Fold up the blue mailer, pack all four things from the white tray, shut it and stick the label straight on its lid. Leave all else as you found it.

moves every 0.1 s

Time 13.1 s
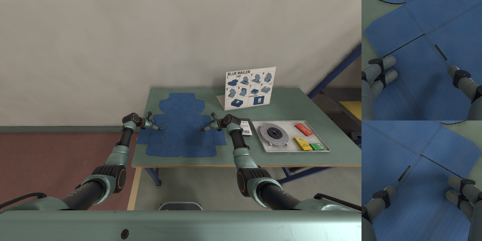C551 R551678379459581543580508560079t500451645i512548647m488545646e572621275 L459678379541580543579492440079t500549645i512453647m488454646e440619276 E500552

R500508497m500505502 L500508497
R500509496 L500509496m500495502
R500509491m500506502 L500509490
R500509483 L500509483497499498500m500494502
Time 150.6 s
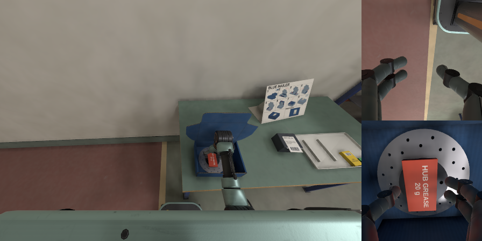C551 R556681324500600500600500501068t500458645i512543646m488543646e557630245 L435722181500597476600500501045t500531645i512470647m488470647e437592166 E500552

R523454495500499501500
R538471492i500497500
R552487490499498500500
R561498488499498500500m500499500
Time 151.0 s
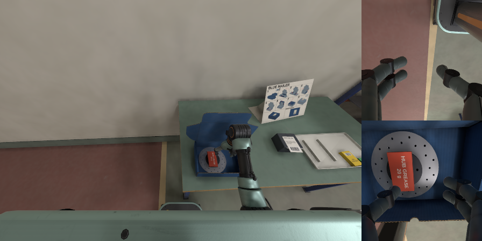C551 R572667322500600500600500503065t500458645i512541646m488541646e576630245 L436722181500597476600500501045t500531645i512470647m488470647e437592166 E500552

R561501489499498500500
R559501488500498500500
R559500488500498500500
R559500488500498501500
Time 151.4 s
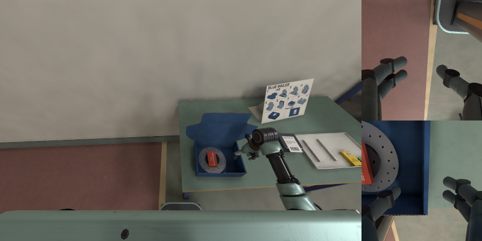C551 R597668317500600500600500506065t500458645i512540646m488540646e608618239 L435722181500597476600500501045t500531645i512470647m488470647e436592166 E500552

R559500488500498501500
R544499491
R520499496
hold
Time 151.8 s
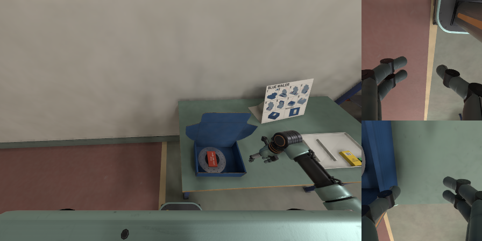C551 R615668314499600500600501508065t500458645i512540646m488540646e625603235 L435722181500597476600501501045t500531645i512470647m488470647e436592167 E500552

hold
hold
B499496500
B495486500
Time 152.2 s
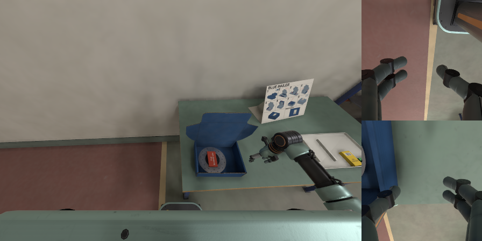C551 R616668313499600500600501508065t500458645i512540646m488540646e626603235 L435722181500597476600500501045t500531645i512470647m488470647e437592166 E500552

B491472500
B487460500
B483450500
B481444500
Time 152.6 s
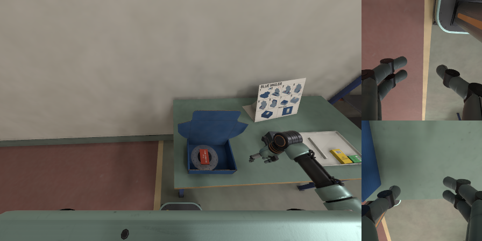C551 R616668313500600500600500508065t500458645i512540646m488540646e627603235 L436722181500597476600500501045t500531645i512470647m488470647e438592166 E500552

B481443500
R499499500 B482446500
B485453500
B488462500
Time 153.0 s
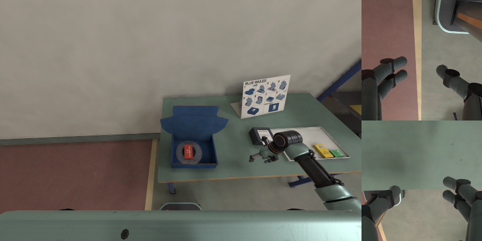C551 R615668314499600500600501508065t500458645i512540646m488540646e624603236 L434722181500597476600501501045t500531645i512470647m488470647e435592167 E500552

B491474500
B496488500
B501493500
B506489499
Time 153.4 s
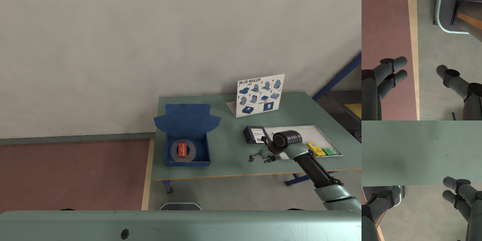C551 R614668314499600500600501508065t500458645i512540646m488540646e624604236 L434722181500597476600501501045t500531645i512470647m488470647e434592168 E500552

B511478499
B516466500
B519456500
B522450500
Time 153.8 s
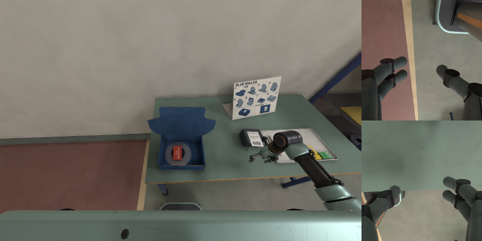C551 R616668314500600500600500508065t500458645i512540646m488540646e627603236 L436723181500597476600500501045t500531645i512470647m488470647e438592167 E500552

B525445500
B527441500
B528439499
B527442499
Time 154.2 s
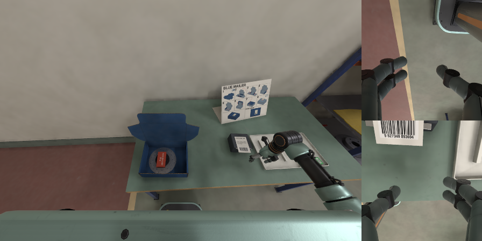C551 R616668313499600500600501508065t500458645i512540646m488540646e626603235 L435722181500597476600500501045t500531645i512470647m488470647e436592166 E500552

B526443500
B524447500
B521454500
B517462500
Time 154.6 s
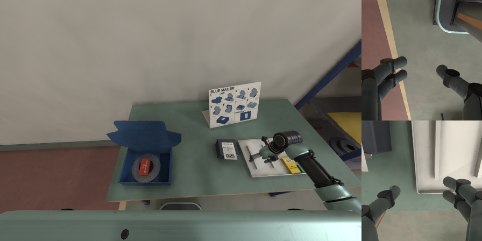C551 R615669313499600500600501508065t500458645i512540646m488540646e624603235 L434722181500597476600501501045t500531645i512470647m488470647e435592166 E500552

B513470500
B509480500
B504491500
hold
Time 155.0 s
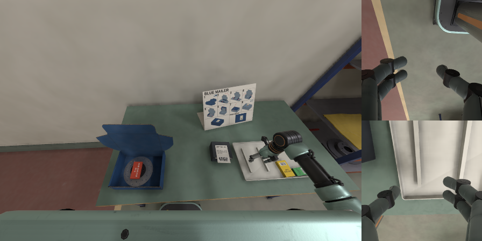C551 R614669313499600500600501508065t500458645i512540646m488540646e624603235 L434722180500597476600501501045t500531645i512470647m488470647e434592166 E500552

hold
hold
hold
hold
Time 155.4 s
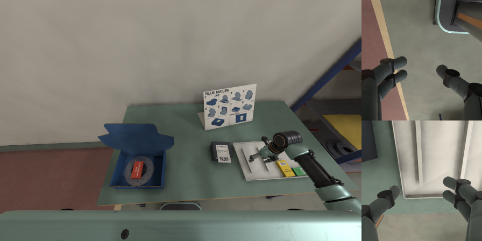C551 R616668314499600500600501508065t500458645i512540646m488540646e626603236 L435723181500597476600500501045t500531645i512470647m488470647e437592167 E500552

hold
hold
hold
R523504500500499500500t500498500i500502500m500502500
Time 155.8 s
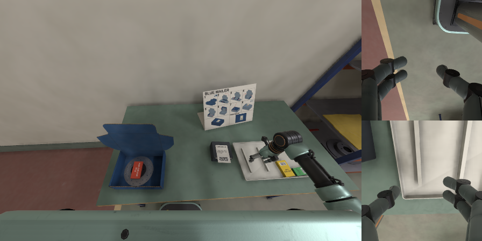C551 R615668313499600500600501508065t500458645i512540646m488540646e625603235 L435722181500597476600500501045t500531645i512470647m488470647e436592166 E500552

R548509501500498500500
R559511502500497500500
R560511502
R558511502501498499500
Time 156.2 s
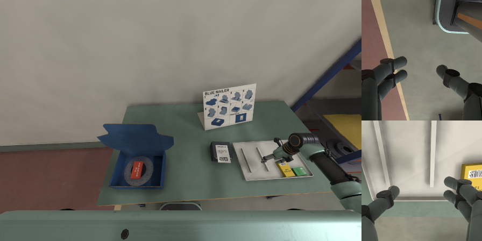C551 R638673314499600499599501511068t500457645i512542646m488542646e631596238 L435722181500597476600500501045t500531645i512470647m488470647e436592166 E500552

R556510501501497498500
R557510501500497499500
R553509501500498499500
R532506501
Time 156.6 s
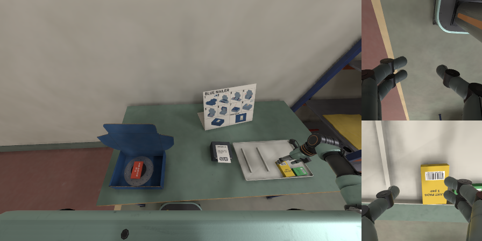C551 R661677315499600500599501514068t500457645i512542646m488542646e630597247 L435722181500597476600500501045t500531645i512470647m488470647e436592167 E500552

R510502501
R500500500500499499500
hold
hold
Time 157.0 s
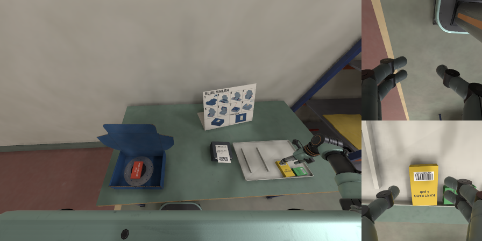C551 R666678315500600500599500515068t500457645i512542646m488542646e629597249 L435722181500597476600500501045t500531645i512470647m488470647e436592166 E500552

R499512500
R500525500
R500526500
R500519500
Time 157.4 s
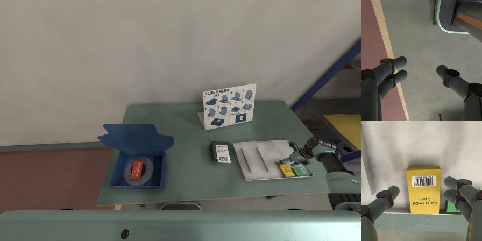C551 R666687315499600500599501515068t500457645i512542646m488542646e625601253 L435722181500597476600500501045t500531645i512470647m488470647e436592166 E500552

R499516500
R498515500
R499509500
hold
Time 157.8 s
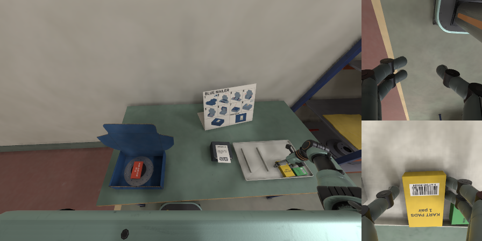C551 R666693315500600500599500515068t500457645i512542646m488542646e622603257 L435722181500597476600500501045t500531645i512470647m488470647e436592166 E500552

hold
Rt500504500i500496500m500496500
Rt500512500i500488500m500488500
Rt500512500
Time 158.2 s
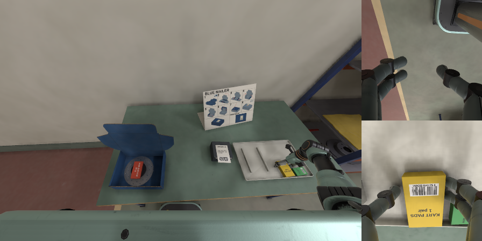C551 R666693315500600500599500515062t500461646i512539646m488539646e622603257 L435722181500597476600500501045t500531645i512470647m488470647e436592167 E500552

Rt500503499i500497500m500498500
Rt500506498i500496499m500496499
Rt500513497i500491499m500491499
R499497500500501500500t500515497i500489498m500489498
R498478501t500517497i500485498m500485498
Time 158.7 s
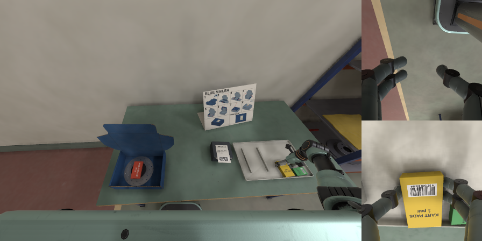C551 R666693315500600500599500515053t500465645i512536646m488536646e622603256 L435722181500597476600500501045t500531645i512470647m488470647e436592166 E500552

R495458504t500517496i500484497
R479458512i500485498m500485498
R462470520500502501500t500518496
R454482525500503501500
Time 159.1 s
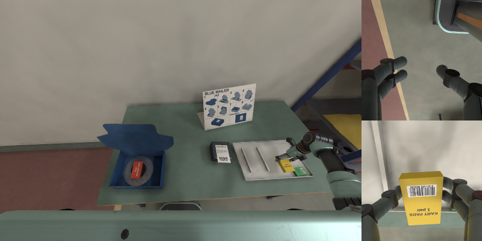C551 R657678320500600501599500513053t500465645i512535646m488535647e626600250 L435722181500597476600501501045t500531645i512470647m488470647e436592167 E500552

R454487527500503500500
R452488529500503500500
R452488528500503500500
R452489527499503500500
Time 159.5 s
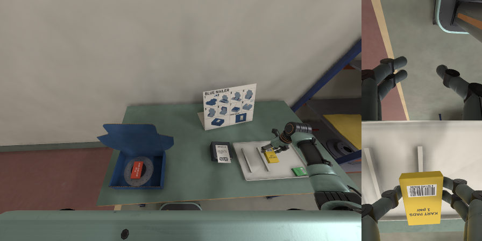C551 R638673331500600501600499509053t500465645i512535646m488535647e619607254 L435722181500597476600500501045t500531645i512470647m488470647e436592166 E500552

R453489526499503500500
R453488526500503500500
R453488526500503501500
R453488527500503501500
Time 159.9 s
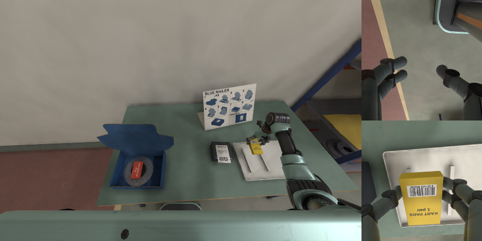C551 R617669343500600500600500504053t500465645i512535646m488535647e606613264 L435722181500597476600500501045t500531645i512470647m488470647e436592166 E500552

R456490525500503500500
R472493515
hold
hold
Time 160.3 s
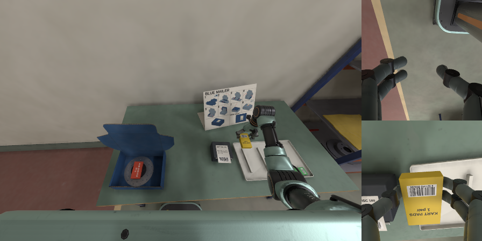C551 R606666349500600500600500502053t500465645i512535646m488535647e597615271 L435722181500597476600500501045t500531645i512470647m488470647e437592166 E500552

hold
hold
hold
R500499499
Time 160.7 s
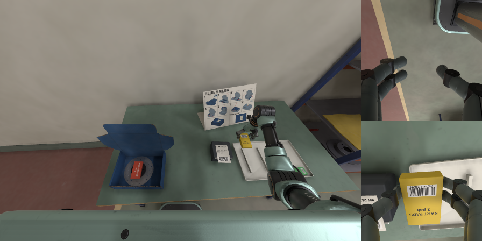C551 R605666350500600500600500502053t500465645i512535646m488535647e597616271 L435722181500597476600500501045t500531645i512470647m488470647e436592166 E500552

hold
hold
hold
B499502500
B495506500
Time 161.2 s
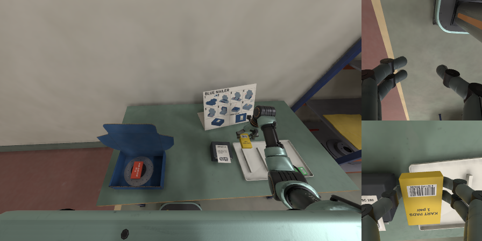C551 R606667349500600500600500502053t500465645i512535646m488535647e597615271 L435722181500597476600500501045t500531645i512470647m488470647e436592166 E500552

B489513500
B482521500
B477528500
B472534500
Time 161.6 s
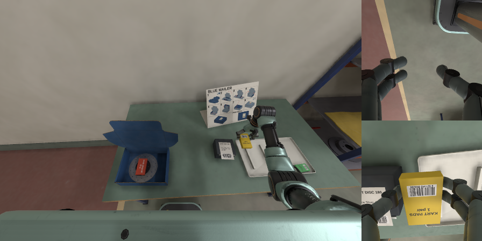C551 R605667349500600500600500502053t500465645i512535646m488535647e596616270 L434722180500597476600501501045t500531645i512470647m488470647e435592165 E500552

B467540501
B463545501
B461548500
B458551500
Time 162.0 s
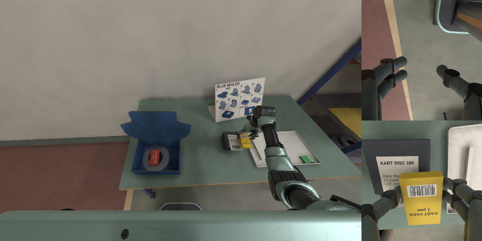C551 R605667349500600500600500502053t500465645i512535646m488535647e596615270 L435722180500597476600501501045t500531645i512470647m488470647e436592166 E500552

B457553501
B456554501
B456553500
B456552500
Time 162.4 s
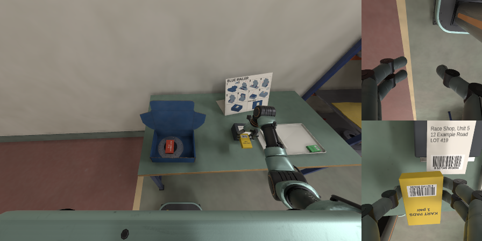C551 R606666349500600500600500502053t500465645i512535646m488535647e597615271 L435722181500597476600500501045t500531645i512470647m488470647e437592166 E500552

B459550500
B461549501
B464544501
B468539500
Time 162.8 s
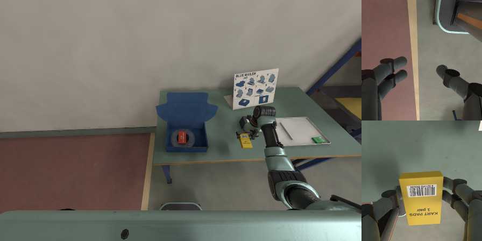C551 R606666350500600500600500502053t500465645i512535646m488535647e598616271 L435723181500597476600500501045t500531645i512470647m488470647e437592167 E500552

B472534500
B477528500
B482521500
B489514500
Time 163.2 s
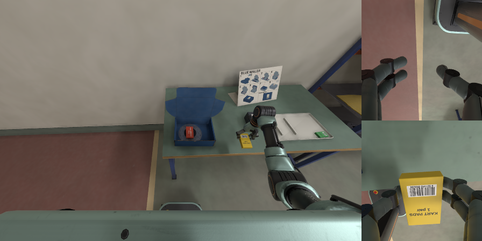C551 R606666350500600500600500502053t500465645i512535646m488535647e598616271 L436723181500597476600500501045t500531645i512470647m488470647e437592167 E500552

B495507500
B502507500
B512515500
B521529500
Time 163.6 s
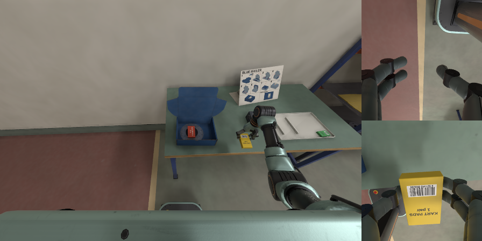C551 R605667350500600501600500502053t500465645i512535646m488535647e595616272 L434722182499597476600501501045t500531645i512470647m488470647e434592168 E500552

B527538501
B528540501
B524535500
B517525500
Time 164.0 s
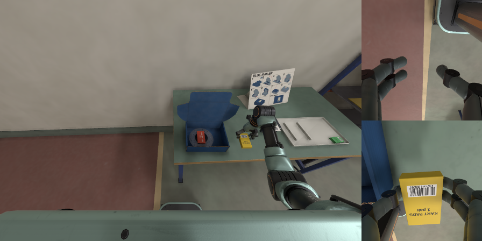C551 R607666349501600500600499502053t500465645i512535646m488535647e599615269 L436723180501597475600500501045t500531645i512470647m488470647e439591165 E500552

hold
hold
hold
hold
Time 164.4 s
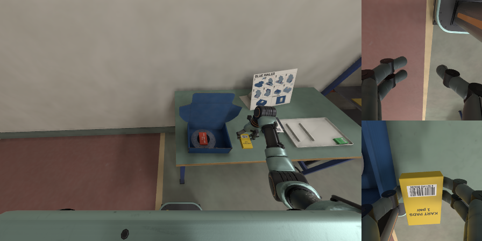C551 R606667349500600500600500502053t500465645i512535646m488535647e596616271 L435722181500597476600501502045t500531645i512470647m488470647e436591167 E500552

hold
hold
hold
hold
